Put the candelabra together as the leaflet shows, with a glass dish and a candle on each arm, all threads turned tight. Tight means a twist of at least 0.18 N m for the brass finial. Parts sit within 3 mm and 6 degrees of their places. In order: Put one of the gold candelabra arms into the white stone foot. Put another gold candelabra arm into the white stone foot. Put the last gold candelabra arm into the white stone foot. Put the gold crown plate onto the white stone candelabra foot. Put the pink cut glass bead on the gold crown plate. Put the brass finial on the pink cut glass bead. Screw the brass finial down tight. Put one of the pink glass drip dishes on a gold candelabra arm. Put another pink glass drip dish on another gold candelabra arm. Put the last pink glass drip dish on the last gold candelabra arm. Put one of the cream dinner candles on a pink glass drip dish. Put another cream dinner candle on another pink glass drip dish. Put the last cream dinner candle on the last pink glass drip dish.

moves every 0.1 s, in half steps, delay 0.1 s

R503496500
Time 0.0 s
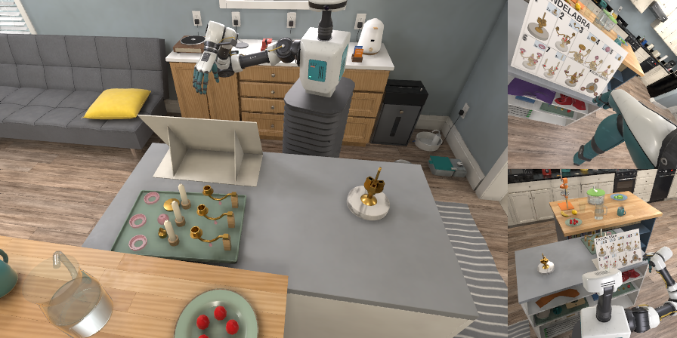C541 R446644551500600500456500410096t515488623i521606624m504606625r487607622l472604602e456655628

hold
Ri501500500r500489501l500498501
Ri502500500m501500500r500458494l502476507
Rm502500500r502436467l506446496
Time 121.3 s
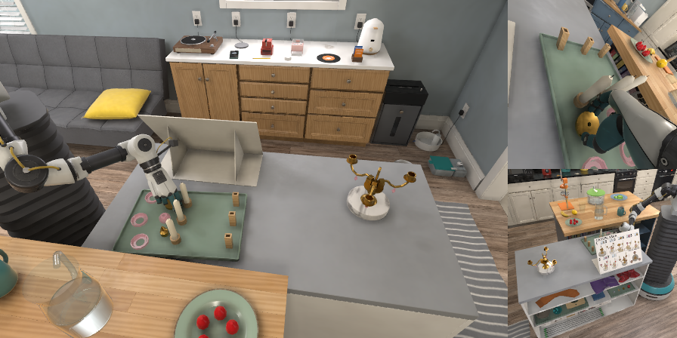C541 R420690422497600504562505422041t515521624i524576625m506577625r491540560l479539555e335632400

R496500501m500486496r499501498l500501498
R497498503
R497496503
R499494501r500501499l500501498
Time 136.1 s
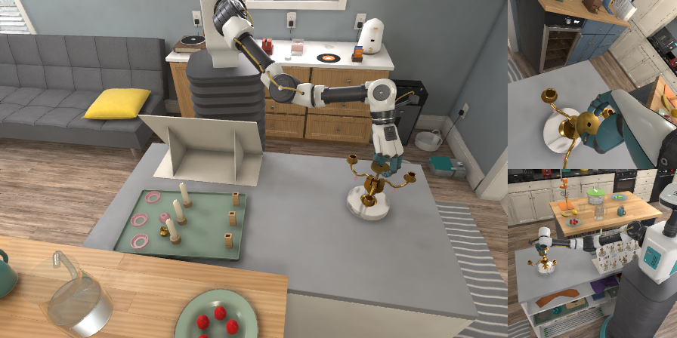C541 R593648419497599511523512403040t514521624i524576625m506576625r489543556l478541551e522614481

R497536503
R496548504
R496546504
R496536504
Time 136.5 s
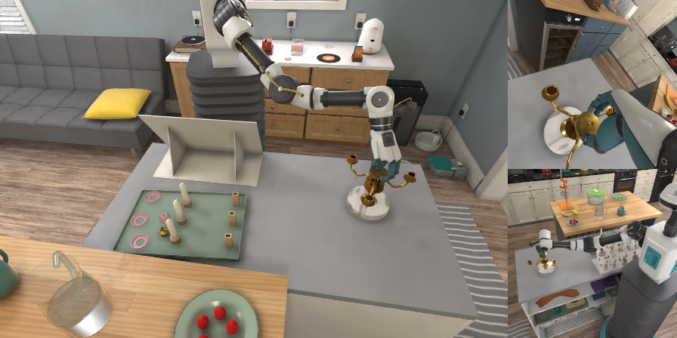C541 R593654419497599511523512403040t514521624i524576625m506576625r489543556l478541551e522616482

R496522504
R496508504
hold
hold
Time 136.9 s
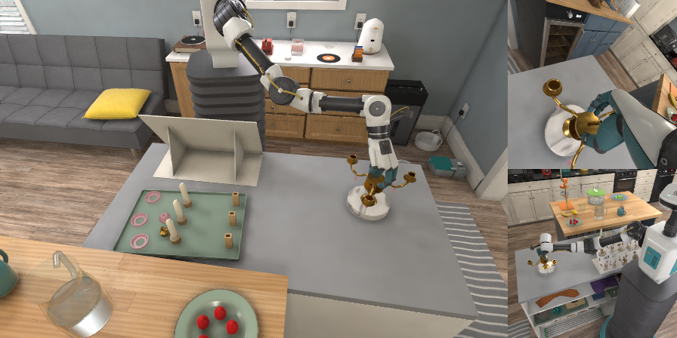C541 R593660419497599511523512403040t514521624i524576625m506577625r489543556l478541551e522617484

Rt502521495i498490499m500490498
Rt501507499i499497500m500496500
Rt500499500i500501500m500501500
Rt500497500i500503500m500503500
Rt500495500i500505500m500505500
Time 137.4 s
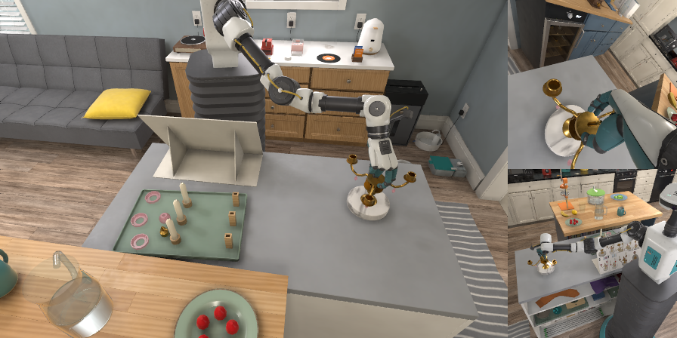C541 R593660419497599511523511403042t515520624i524577626m506577626r489543556l478541551e522617484

R497498503t500483500i500514500m500514500r500499502l500500503
Rt500482500i500512500m500511500r500498506l500499503
Ri500505499m500504499r500499504l501498506
Rt500498500l500499504
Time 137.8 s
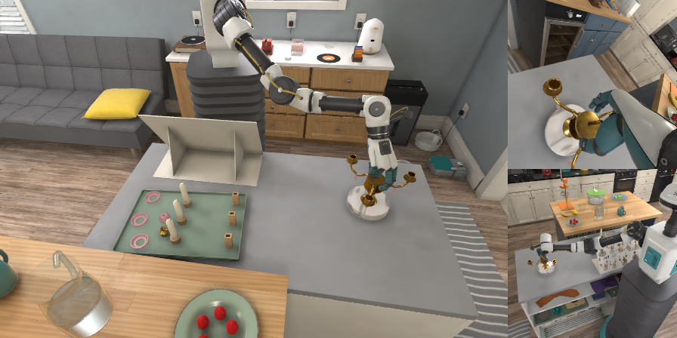C541 R593661419497599511523512403067t515507624i524589626m506589626r490542558l478541553e522617484

Rt500503500r501498503l500500503
Ri500499500r501498504l500500502
R497494503
R497490503r500500502
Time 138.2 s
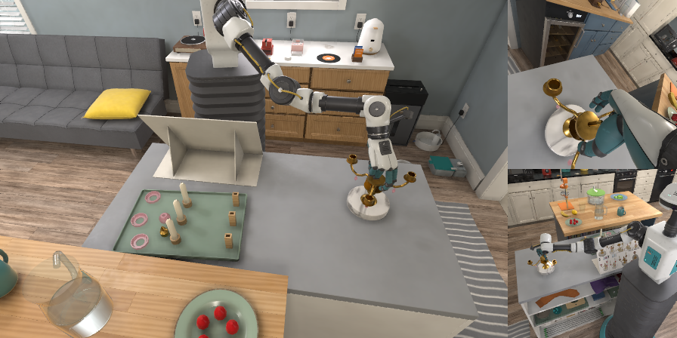C541 R593661419497599511523512403068t515505624i524588625m506588625r490540563l478540557e522617484

R497476503t500501500r500501502l501499502
R497460503500498500500l501500501
R494448503500492500500l501500501
R492448506500486500500
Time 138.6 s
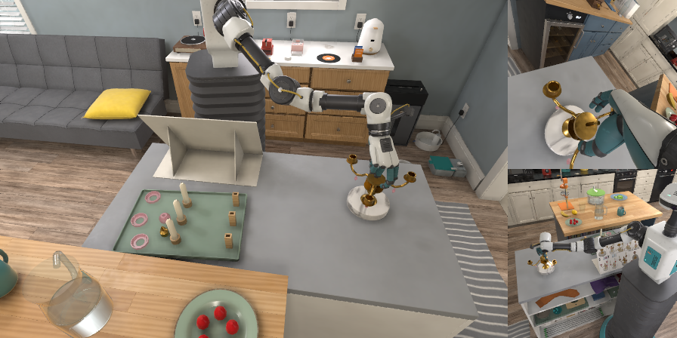C541 R593657419497599511523512403066t515506624i524587625m506588625r490540566l479539559e522616483

R489452506500476500500
R487456504501468499500
R486460506501464499500
R484460507500462500500
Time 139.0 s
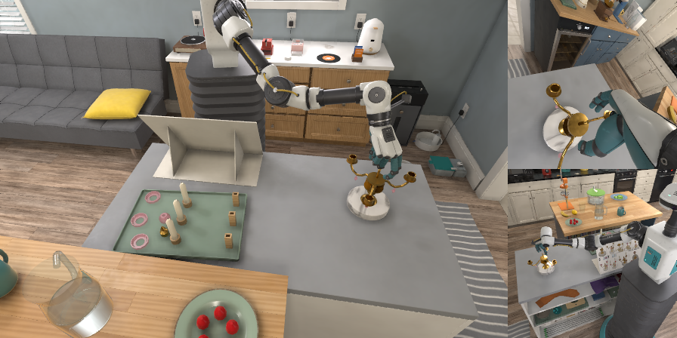C541 R592648419495599511538512408066t515506624i524587625m506587625r491540566l479539559e517615478

R486462509500462500500
R486464509500462500500
R486468509501460499500
R484474507501462499500
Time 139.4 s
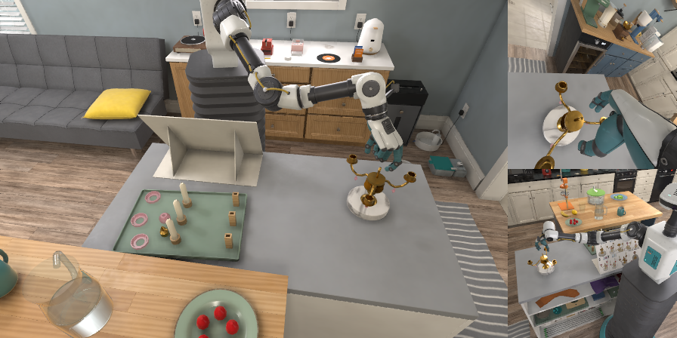C541 R590642420493599509558512419066t515506624i524587625m506587625r491540566l479539559e508613471

R486478506500462500500
R487482507500462500500
R487486507500462500500
R486490509501462499500
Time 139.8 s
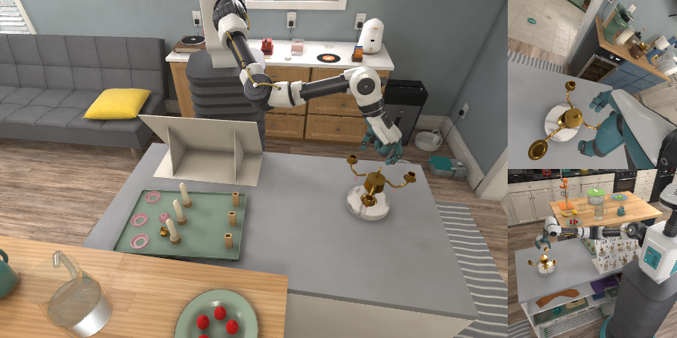C541 R587637421490599507580512441066t515506624i524587625m506587625r491540566l479539559e500608464

R486492509501462499500
R484494507500462500500
R487496507500466500500
R490498507500472500500
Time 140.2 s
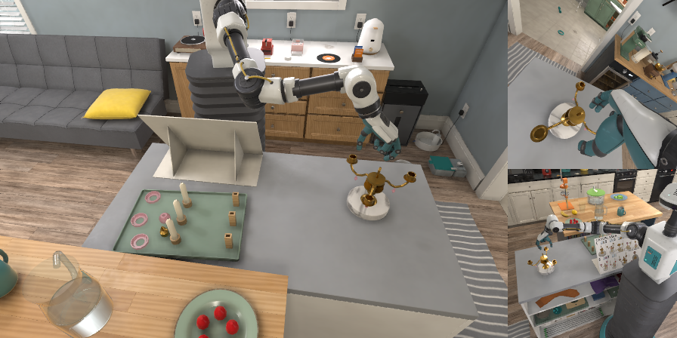C541 R584636422489599504593512464066t515506624i524587625m506587625r491540566l479539559e494601460

R492496506501478499500
R493496504500484500500
hold
hold
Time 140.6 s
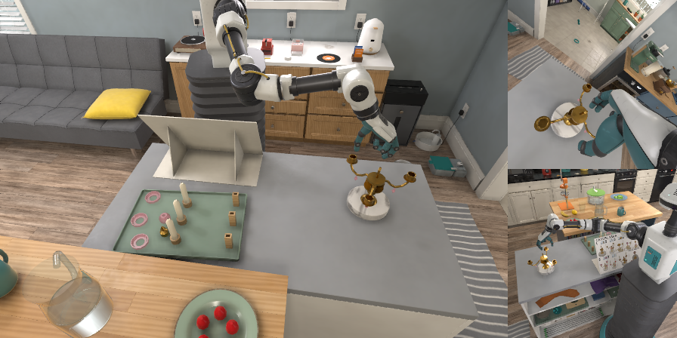C541 R583636422489599502597512480066t515506624i524587625m506587625r491540566l479539559e492598458

hold
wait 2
R499498504
hold
hold
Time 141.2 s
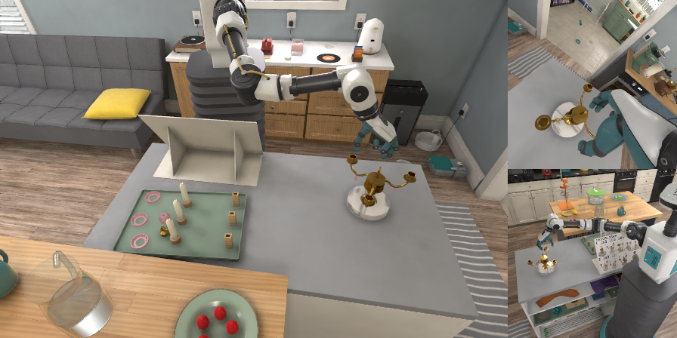C541 R583637423488599502597512481066t515506624i524587625m506587625r491540566l479539559e492598458

hold
B496501496
B485503483
B470505467
B456508453
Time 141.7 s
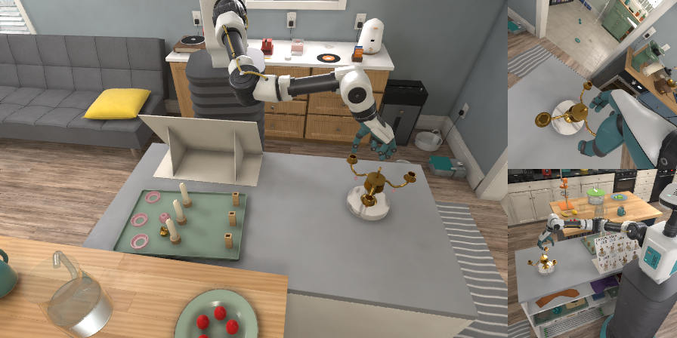C541 R581637422488599502597512480066t515506624i524587625m506588625r491540566l479539559e487598458

B447510443
B445511440
B450510445
R509502506 B459508456
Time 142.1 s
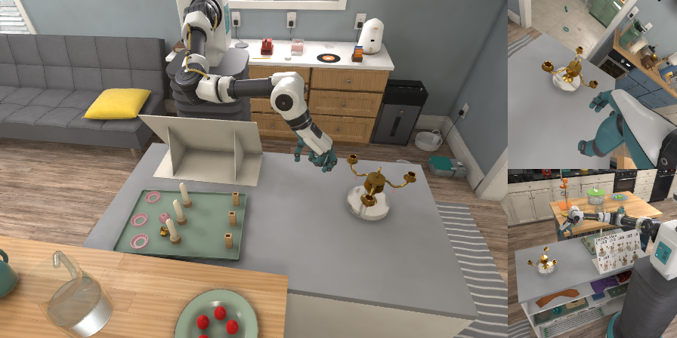C541 R529636409489599504593512464066t515506624i524587625m506587625r491540566l479539559e446596460

R517504503 B473505471
B488502486
B490499487
B479497475
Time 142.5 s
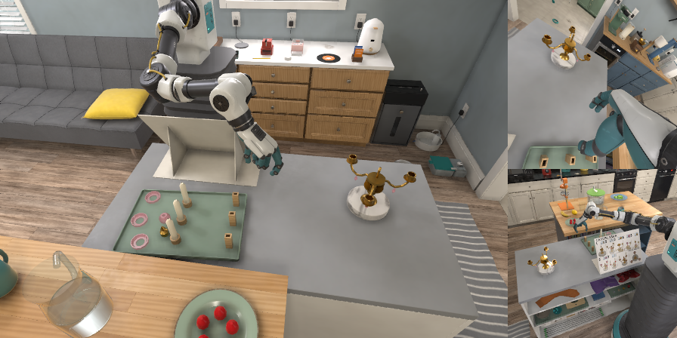C541 R500636408490599505589511456066t515506624i524587625m506587625r491540566l479539559e425599466

B463496460
B451496448
B445496442
B447496443
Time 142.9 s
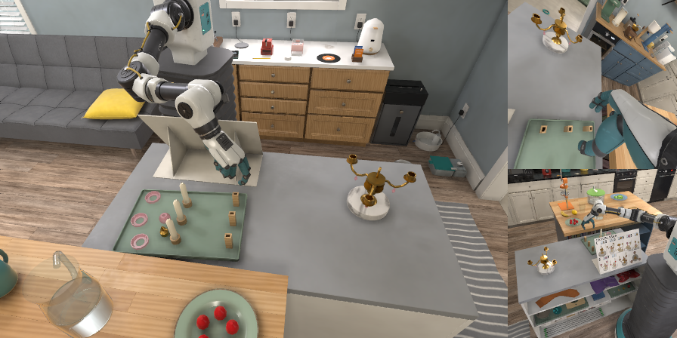C541 R470638402489599507584513446066t515506624i524587625m506587625r491540566l479539559e395596469

B455496452
B467497465
B483499480
hold
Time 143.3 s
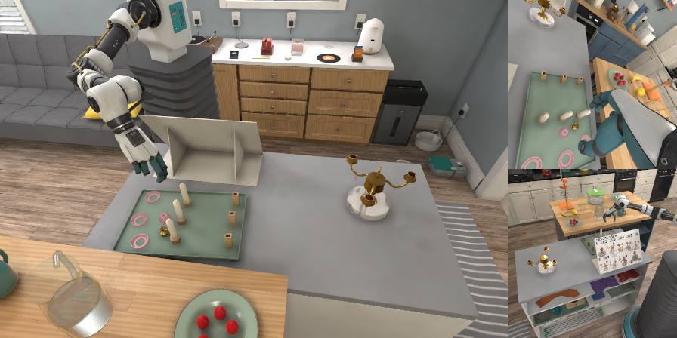C541 R419636405492599507575511435066t515506624i524587625m506587625r491540566l479539559e361598480

hold
hold
R492496503500500500500
hold
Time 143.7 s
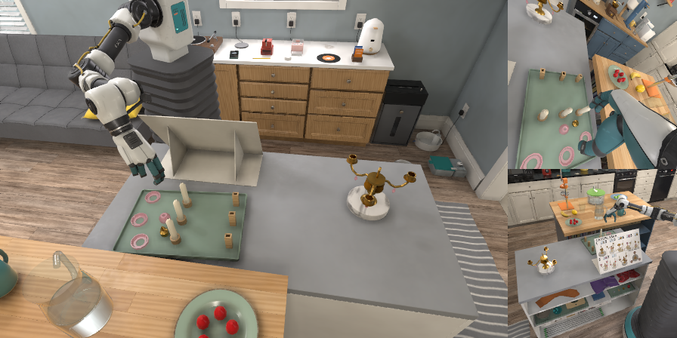C541 R419637404491599508574512434066t515506624i524587625m506587625r491540566l479539559e359599481

hold
hold
hold
hold
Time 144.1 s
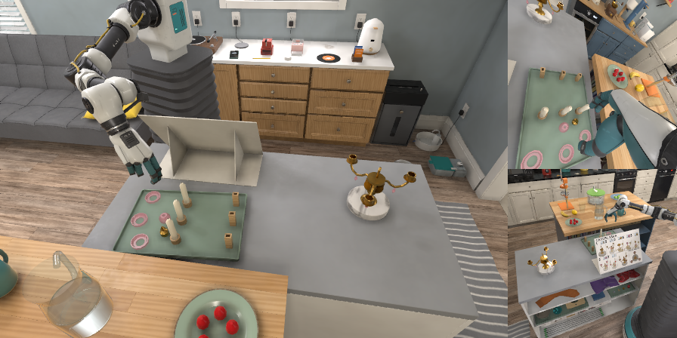C541 R418637404491599508574512434066t515506624i524587625m506587625r491540566l479539559e358598481

hold
R500500503t500502500i500498500m500499500
R499512504497500497500t500506500i500494500m500495500
R497530506496500496500
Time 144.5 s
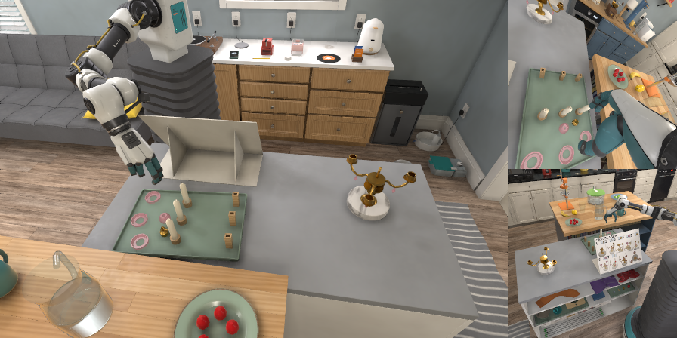C541 R418637404491599508574512434066t515506624i524587625m506587625r491540566l479539559e358598481

R497550506493500493500t500505500i500494500m500495500
R499568504490500490500t500504500i500496500m500495500
R499584504489500486500i500498500m500499500
R497598506487500485500t501514499i499493500m500494499r500500498l500500499
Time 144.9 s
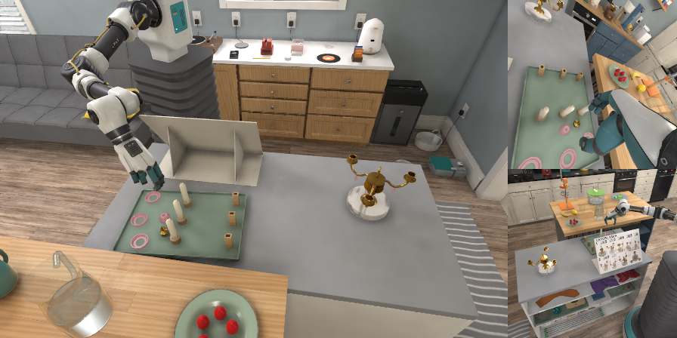C541 R418647404496600503575506434053t515513624i524580625m506581625r491540566l479539559e353598483

R497602506487500485500t500505500i499497500m500497500r500500499l500499500
R499598504486500486500t501514498i499492499m500492499r499500497l500500498
R499588504489500489500t500494501i500503501m501501501r499500501l500500501
R500574506491500492500i501504501
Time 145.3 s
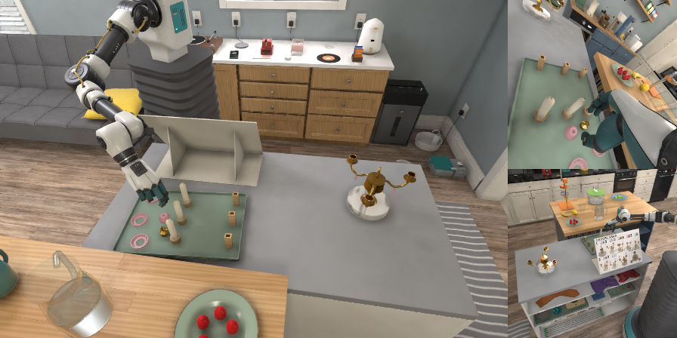C541 R418665404505600496575494434040t515521624i523575625m506577625r491540565l479539559e351607487

R501556504494500494500r500500502
R501538504
R500518503
hold
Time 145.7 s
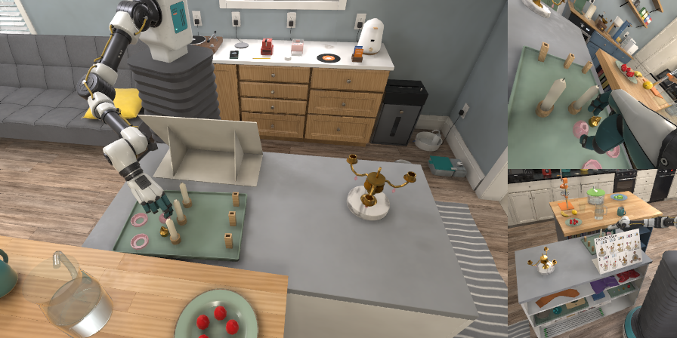C541 R418680404511599491574486434047t515516625i524578626m507578625r490540566l479539560e355617491

hold
hold
R501496504
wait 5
R500512503
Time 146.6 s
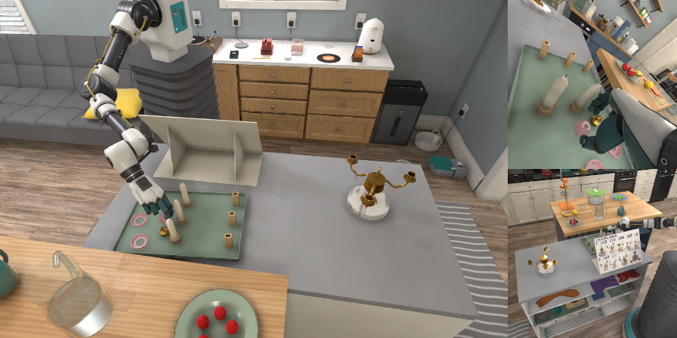C541 R418681404511599491574486434048t515515625i524579626m507578625r490540566l479539560e356617492

R497528503
R499534504
R500526503
R500514503
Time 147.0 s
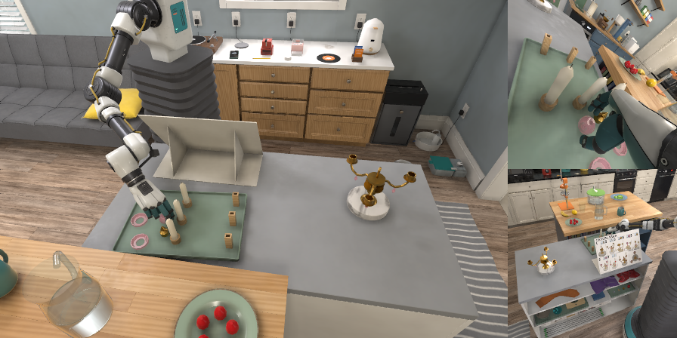C541 R418687404511599491574486434048t515515625i524579626m507578625r490540566l479539560e358620493

hold
hold
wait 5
Rt500508500i500494500m500495500
hold
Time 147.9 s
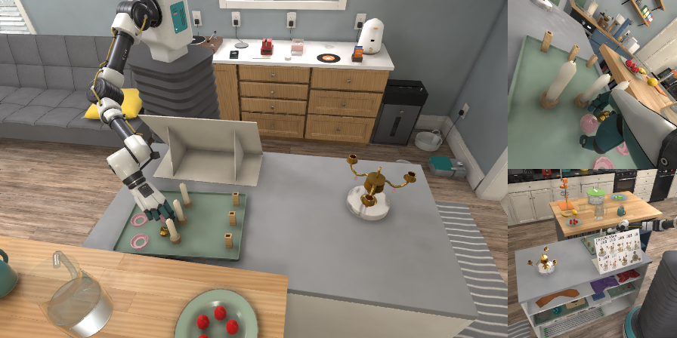C541 R418689404511599491574486434048t515516625i524578626m507578625r490540566l479539560e360622493

Ri500493500m500495500
Rt500506500i500493500m500495500
Rt500505500i500493500m500495500
Rt500501499i500497499m500499499
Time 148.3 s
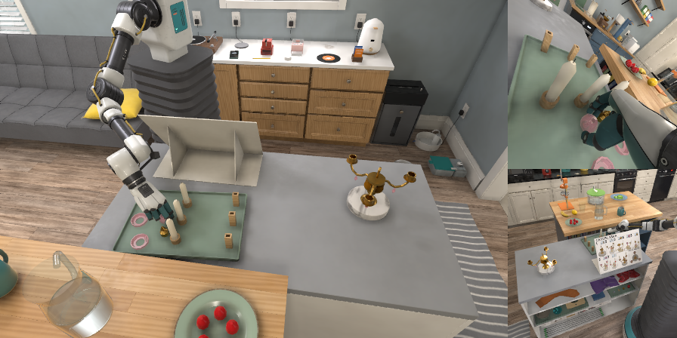C541 R418689404511599491574486434034t515523625i524571626m507573626r490540566l479539560e360622493

R500496503t500509497i499495498m499497498r500500499l500500499
Rt501517495i498492497m499494497r500500497l500500497
Rt502523494i498490498m499491498l501500497
Rt502521495m500491498r500500497
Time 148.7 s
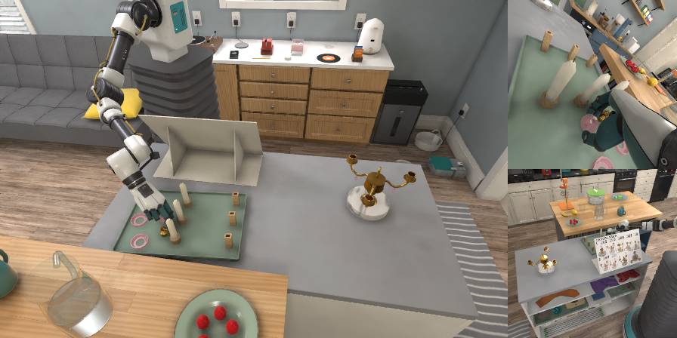C541 R418689404510599491574486434031t515524624i524569625m506571625r490540564l478539558e360622493

Ri499489498r500500497l501501497
hold
Ri499489497r500500497
Rm500491497r500501497l500500498
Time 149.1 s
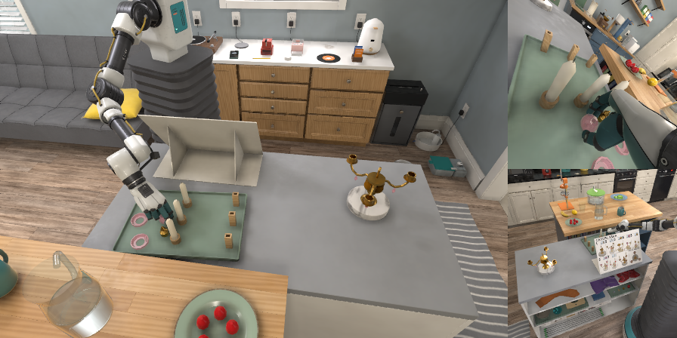C541 R418689404511599491574486434030t515525624i524569626m506571625r490540561l479540555e360622493

hold
R500492503r500501497l500500498
R500472503
R500450503
R500428503t502520494r500501499l500501499
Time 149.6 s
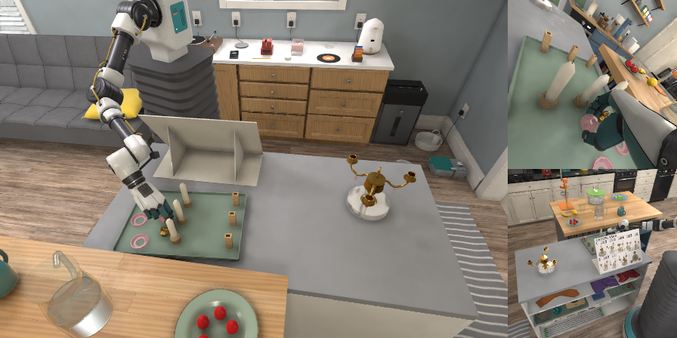C541 R418688404511599491574486434030t515525624i524569626m506571625r490541558l479540553e359621493

R500414503
R501406504
R504406504r499501499l500501499
R514404503
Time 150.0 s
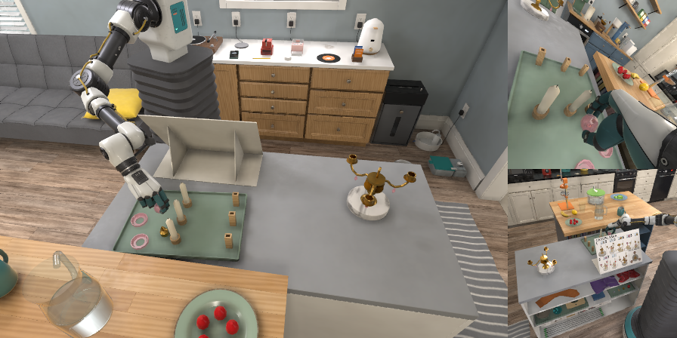C541 R417672404510599491574486434030t515525624i524569626m506571625r490542557l478541552e350609489

R523402500
R533406498500502500500
R538414498
R538434498
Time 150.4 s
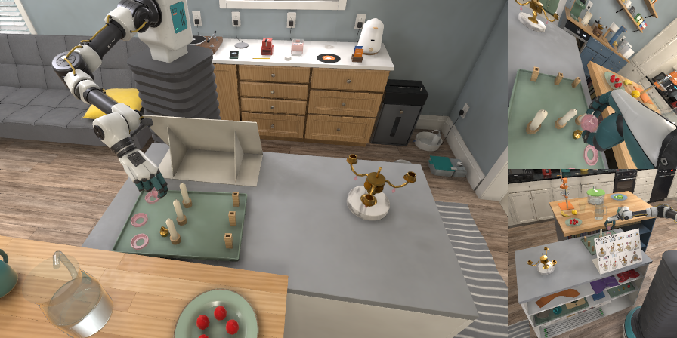C541 R422653403510599491574486434030t515525624i524569626m506571625r490542556l478542551e347593484

R530454498
R516476501
hold
hold
